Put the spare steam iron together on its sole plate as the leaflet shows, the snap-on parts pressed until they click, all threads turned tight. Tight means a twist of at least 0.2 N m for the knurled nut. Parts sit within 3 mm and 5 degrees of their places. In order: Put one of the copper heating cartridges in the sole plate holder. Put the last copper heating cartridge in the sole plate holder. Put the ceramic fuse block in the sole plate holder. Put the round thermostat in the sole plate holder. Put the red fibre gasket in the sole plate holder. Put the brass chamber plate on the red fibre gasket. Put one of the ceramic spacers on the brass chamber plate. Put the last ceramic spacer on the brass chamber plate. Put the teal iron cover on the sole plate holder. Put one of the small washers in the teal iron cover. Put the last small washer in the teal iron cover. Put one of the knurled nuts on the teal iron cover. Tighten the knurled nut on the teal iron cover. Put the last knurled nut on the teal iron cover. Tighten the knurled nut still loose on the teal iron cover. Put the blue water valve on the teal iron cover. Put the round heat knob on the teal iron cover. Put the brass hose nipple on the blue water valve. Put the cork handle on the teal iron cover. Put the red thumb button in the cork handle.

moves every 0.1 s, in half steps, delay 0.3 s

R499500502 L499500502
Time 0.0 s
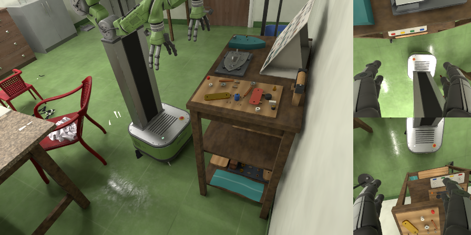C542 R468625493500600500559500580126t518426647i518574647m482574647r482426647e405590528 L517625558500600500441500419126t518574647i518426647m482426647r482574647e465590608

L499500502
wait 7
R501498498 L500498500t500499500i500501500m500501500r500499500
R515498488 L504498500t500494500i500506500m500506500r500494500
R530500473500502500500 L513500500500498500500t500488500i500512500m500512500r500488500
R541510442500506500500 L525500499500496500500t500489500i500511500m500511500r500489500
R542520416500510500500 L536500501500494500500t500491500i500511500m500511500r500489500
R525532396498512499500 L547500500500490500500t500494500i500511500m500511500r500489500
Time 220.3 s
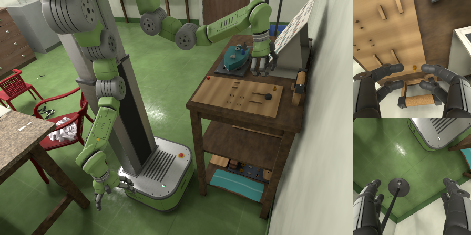C542 R410700358500600500590500543126t518426647i518574647m482574647r482426647e417619433 L579637450520596480570500572031t519524631i518477631m482477631r482523631e500601492

L503520463494502495500
L501512485
hold
hold
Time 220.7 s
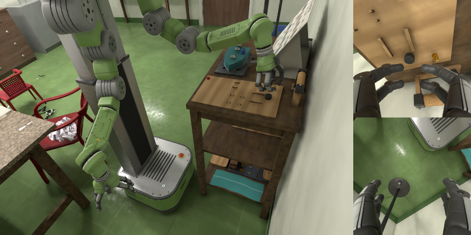C542 R410700358500600500590500543126t518426647i518574647m482574647r482426647e417619433 L581643433525593474572500569031t519524631i518477631m482477631r482523631e500603486

hold
hold
hold
L499498502
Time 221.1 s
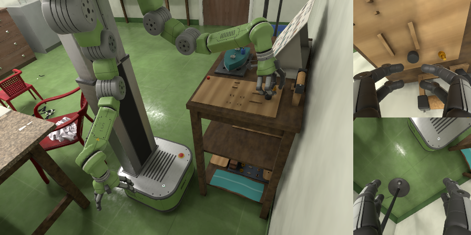C542 R410700358500600500590500543126t518426647i518574647m482574647r482426647e417619433 L581645431526593473572500569031t519524631i518477631m482477631r482523631e500603486

L501498503
hold
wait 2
L499502502
L499508502
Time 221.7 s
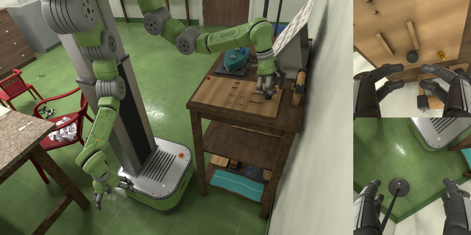C542 R410700358500600500590500543126t518426647i518574647m482574647r482426647e417619433 L582645431526593472572500569031t519524631i518477631m482477631r482523631e500603486

L499516502
L499520502
L499524502
L497524501
L500520500
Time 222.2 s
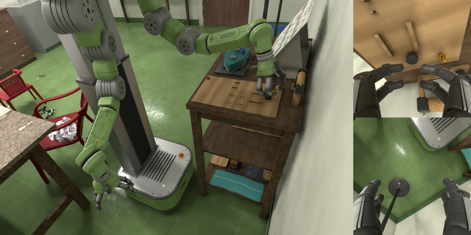C542 R410700358500600500590500543126t518426647i518574647m482574647r482426647e417619433 L582647431526593472572500569031t519524631i518477631m482477631r482523631e500604486

L497514501
L499506502
hold
hold
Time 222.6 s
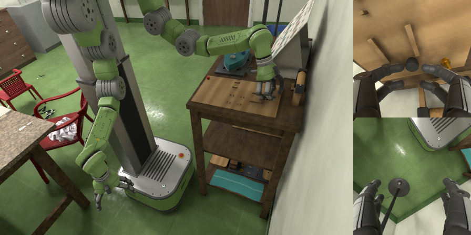C542 R410700358500600500590500543126t518426647i518574647m482574647r482426647e417619433 L582652431526593473572500569031t519524631i518477631m482477631r482523631e500605486

hold
Lt500493500i500506500m500506500r500494500
Lt500487500i500512500m500512500r500489500
Lt500497499i500504499m500504499r500496499
Lt500499497i500505496m500503497r500498497
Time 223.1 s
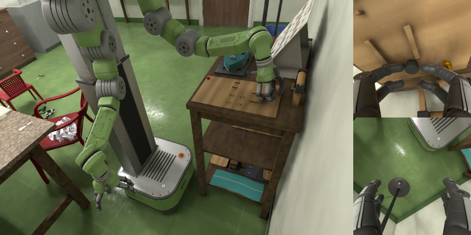C542 R410700358500600500590500543126t518426647i518574647m482574647r482426647e417619433 L582653431526593472572500569031t519523631i518477631m482477631r482523631e500605486

Lt500496495i500510493m500504495r500496496
Lt500492495i500512493m500508495r500492495
Lm500506497r500494497
Lt500490496i500513495m500506498r500494498
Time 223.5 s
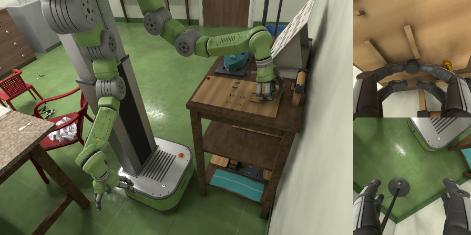C542 R410700358500600500590500543126t518426647i518574647m482574647r482426647e417619433 L582653431526593472572500569024t519520631i518480630m482484629r482516629e500605486

Lm500503500
Lr500498500
Li500514494
L499488502
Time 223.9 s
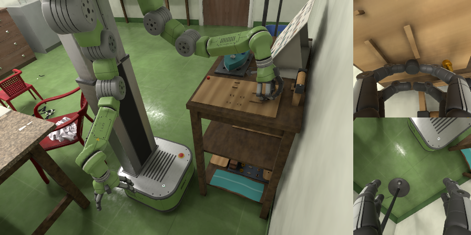C542 R410700358500600500590500543126t518426647i518574647m482574647r482426647e417619433 L582653431526593472572500569022t519519630i518480630m482492625r482509625e500605486

L499472502500502500500
L502448513500512500500
L508424533502530501500t499494498i500510496m500497502r500503502
L512414560502546501500t499495498i500509497m500496502r500504503
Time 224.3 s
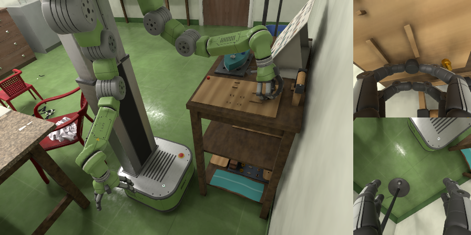C542 R410700358500600500590500543126t518426647i518574647m482574647r482426647e417619433 L582651431526593472572500569022t519518630i518480630m482493626r482508625e500605486

L510420584500558500500t499494497i500510496m500498501r500502502
L506434602500562500500t500493496i500512495m500501500r500499500
L500444613500564500500t500492496i500513494m500503499r500497498
L490456619501562503500t500491495i500514493m500503498r500496497
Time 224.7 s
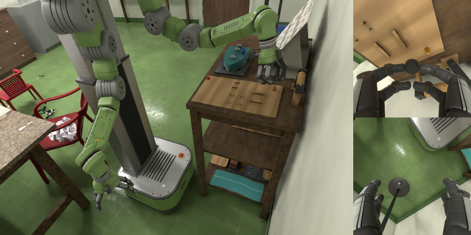C542 R410700358500600500590500543126t518426647i518574647m482574647r482426647e417619433 L584636439519593468587500549022t518519631i518480631m482490627r482510627e503600488

L481466619501562503500
L471474618502562501500r500499499
L462480618502562501500
L454488616502562501500
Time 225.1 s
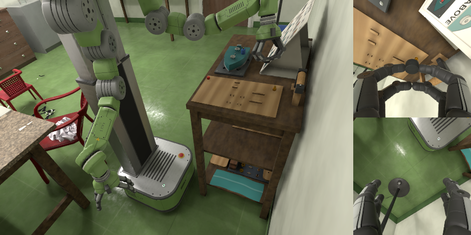C542 R410700358500600500590500543126t518426647i518574647m482574647r482426647e417619433 L582625463503593462600500506022t518518631i518481631m482493626r482508625e509593498

L448496613501560503500
L441508609501562503500
Re500502500 L436518602502562501500e475454526
Re500504500 L434534592502562501500e475482518
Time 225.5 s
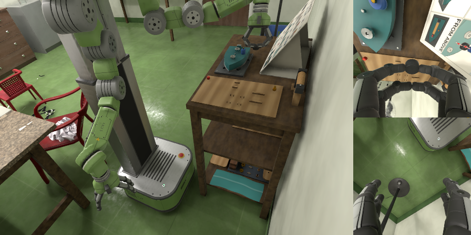C542 R410700358500600500590500543126t518426647i518574647m482574647r482426647e417619433 L574622487487593465593499463022t518518631i518481631m482493626r482507625e507582508

L439552579504558502500e477508513
L451560556503544504500e483524507
L472556528501524503500
L487538511502510501500
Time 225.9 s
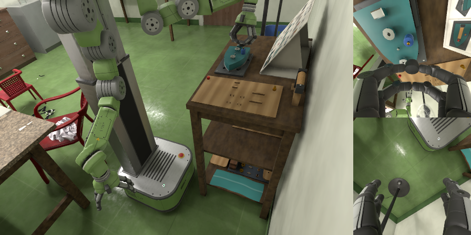C542 R410700358500600500590500543126t518426647i518574647m482574647r482426647e417620433 L559629509472593475564499424022t518518631i518481631m482493626r482507625e501575514

L495516504
hold
Re499486493 L496500500
Re500486496
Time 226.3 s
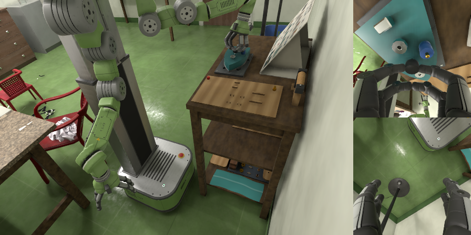C542 R411700358500600500590500543126t518426647i518574647m482574647r482426647e417620433 L556637513469593479556500417022t518518631i518481631m482493626r482507625e499579515

hold
hold
hold
Li499514493
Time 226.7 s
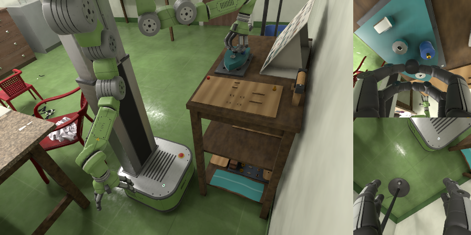C542 R410700358500600500590500543126t518426647i518574647m482574647r482426647e417619433 L556637513469593479556500417022t518518631i518481631m482493626r482507625e499580515

Li499514493
Li499514493
L496498498i498514493
Li498514493
Li498514493
Li498514493
Li498514493
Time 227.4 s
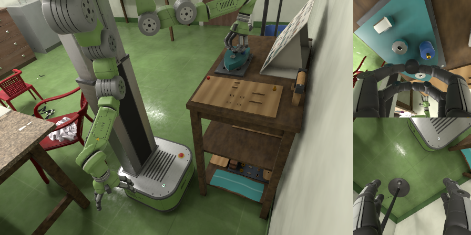C542 R410700358500600500590500543126t518426647i518574647m482574647r482426647e417618433 L555637513469593479556500417022t518518631i518481631m482493626r482507625e499579514

Li498514493
L496500498i498514493
L496504498i498514493
L497508501i498514493
L497508501i498514493
L497506501i498514493
L497508501t501493496i498512494m500499500r500501501
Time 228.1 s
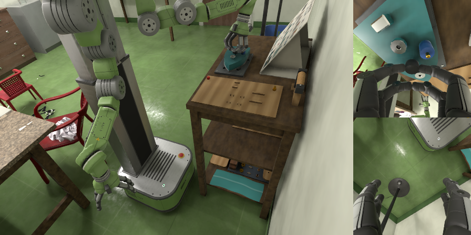C542 R410700358500600500590500543126t518426647i518574647m482574647r482426647e417618433 L555638513469593479556500417022t518518631i518481631m482493626r482507625e499580514

L497508501t501495498i498508497m500495503r500505503
Lt500496498i497507497m500494503r500506503
L498500499t500496498i497507497
Li497507497m500498501
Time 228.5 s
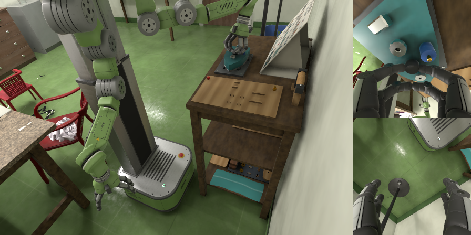C542 R410700358500600500590500543126t518426647i518574647m482574647r482426647e417618433 L555640513469593479556500417022t518518631i518481631m482493626r482508625e499581514

Li497507497
Lt500495497i497509496m500501499r500499499
Lt500492496i497513494m500506497r500495497
Lt500490496i497515493m500507496r500493497
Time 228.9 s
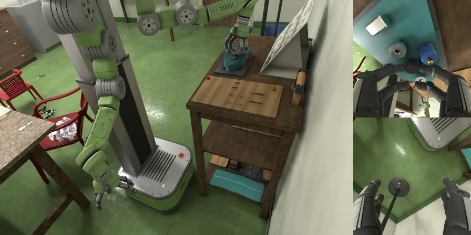C542 R410700358500600500590500543126t518426647i518574647m482574647r482426647e417618433 L555640513469593479556500417023t519519631i518480631m482487628r482513628e499582514

Lt500489495i497516492m500507496r500493497
L497500501i497516493m500504499r500495499
L497502501i497516492
L497506501i497516492
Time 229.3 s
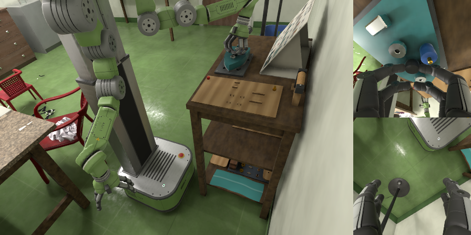C542 R410700358500600500590500543126t518426647i518574647m482574647r482426647e417618433 L555640513469593479556500417022t519518631i518481631m482491626r482509626e499582514

L497510501t500488494i497519490m500505497r500495497
L497512501t500486493i498522488m500507496r500493496
L497514501t500484492i498525486m500510494r500491494
L497516501t500483490i498527484m500512492r500488492
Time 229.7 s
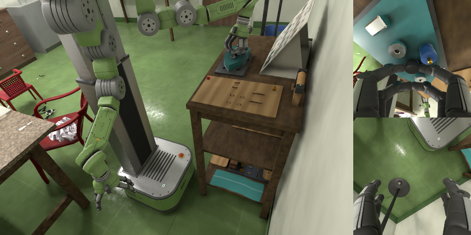C542 R410700358500600500590500543126t518426647i518574647m482574647r482426647e417618433 L555640513469593479556500417022t519518631i518480631m482494626r482507626e499582514

Lt500481489i498529482m500513491r500487491
L497512501t499480488i498530481m500514490r500486490
L497502501t499480488i498530482
L497494501i498529482
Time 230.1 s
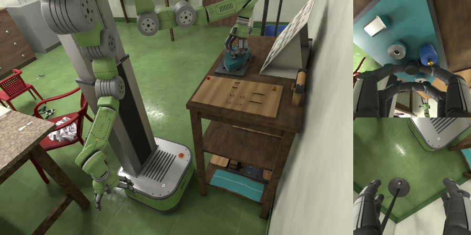C542 R410700358500600500590500543126t518426647i518574647m482574647r482426647e417618433 L555641513470593480556500417022t519518630i518480630m482495625r482506626e499583514

L498488499i498529483
L496486498500502500500t501480486i498529482
L496490498t501483489i498525487m500510494r500490494
Lt500487492i497520491m500505498r500495497
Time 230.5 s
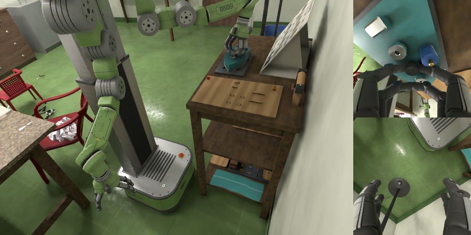C542 R411700358500600500590500543126t518426647i518574647m482574647r482426647e417619433 L555641513469593480556500417021t518518631i518481630m482495625r482506626e498583514

Lt499489494i497516493m500501499r500499499
Li497516493m500501499
L498498499i497516493r500498499
L498496499t499488493i497517492m500503499r500497498
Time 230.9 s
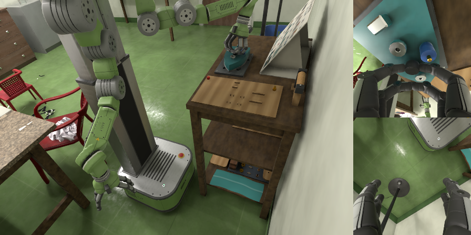C542 R410700358500600500590500543126t518426647i518574647m482574647r482426647e417618433 L555639513469593480555500416021t519518632i518481630m482495625r482506626e499581514

L498494499t499486491i498520490m500505497r500494496
L498490499t500484490i498522488m500508495r500492495
L498488499t500483488i498525486m500510494r500489493
L497490501i498525486
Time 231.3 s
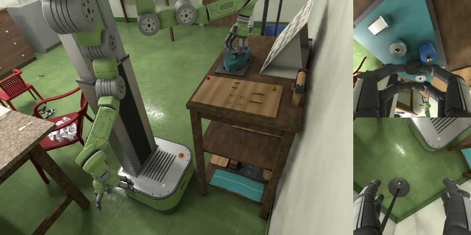C542 R410700358500600500590500543126t518426647i518574647m482574647r482426647e417618433 L555639513469593480555500417021t519518632i518481630m482494625r482507626e499581514

L497492501i498524486
Li498524486
Li498524487
Li497524487
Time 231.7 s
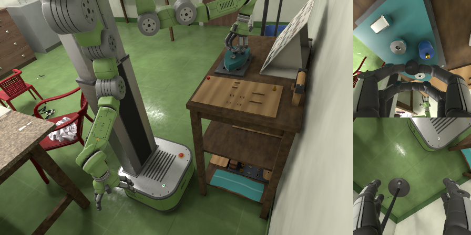C542 R410700358500600500590500543126t518426647i518574647m482574647r482426647e417618433 L555637513469593480555500416021t518518632i518481630m482495625r482506626e499580514

Li497524487
Li497524487
L497498501502504501500i497524487
L497498501503508499500t501482488i497524487
L497500501503512499500i497524487
L497500501503512499500i497524487
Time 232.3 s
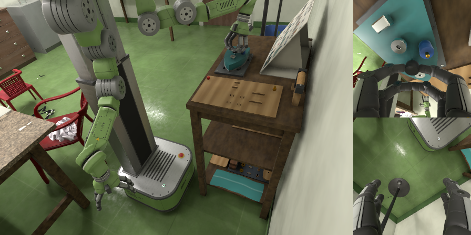C542 R410700358500600500590500543126t518426647i518574647m482574647r482426647e417618433 L555637513469593480555500416021t518518632i518481630m482495625r482506626e499579514

L497500501504512497500i497524487e500504496
L496500503505512498500i497524487
L496500503504512500500i497524487
L499498502503510499500i497524487
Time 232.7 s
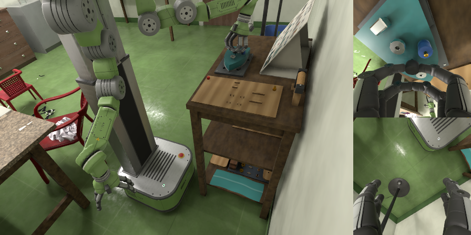C542 R410700358500600500590500543126t518426647i518574647m482574647r482426647e417618433 L555637513468593484549502413021t519518632i518481630m482495625r482506626e499578514

L497504501501506498500i497524487
L497508501i497524487
L497510501i497524487
L498508499i497524487
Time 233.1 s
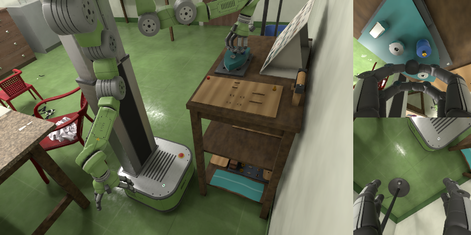C542 R410700358500600500590500543126t518426647i518574647m482574647r482426647e417619433 L555637514467594490541504409021t519518632i518481630m482495625r482506626e499579513

L498508499t500482487i497524487
L500508500i497525486m500511493
L499506502i497525486r500489493
Lt498481487i497527485m500512492r500488492
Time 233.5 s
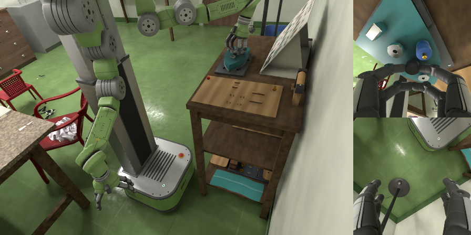C542 R410700358500600500590500543126t518426647i518574647m482574647r482426647e417619433 L555639514467594490541504409021t519518632i518481630m482495625r482506626e499580512

Lt498479486i497529483m500514491r500485490
Li498528483m500514490
L498498499t500479484i498528483
Li497528483
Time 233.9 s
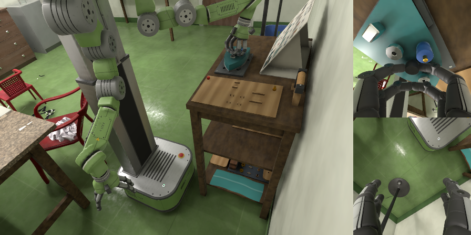C542 R410700358500600500590500543126t518426647i518574647m482574647r482426647e417619433 L555641514467594490540504409021t520518631i518481630m482495625r482506626e499581512

Li497528483
Li497528483
L497500501i497528483
L497504501i497528483
